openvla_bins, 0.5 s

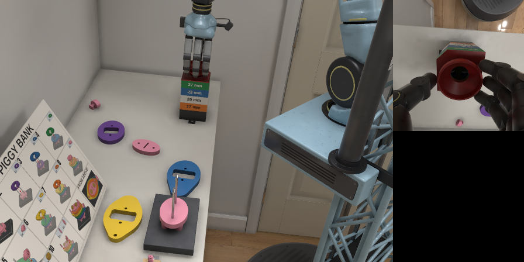R 2 -223 1526, -8 84 54, -8 54 -84, 78, tips 0 -49 176, 30 42 178, 0 53 178, -30 40 177. Camera 866, 7 -82 -56

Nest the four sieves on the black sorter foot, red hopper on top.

129 112 117 128 128 128 162 128 123 128 128 134 128 128 131 128 128 136 129
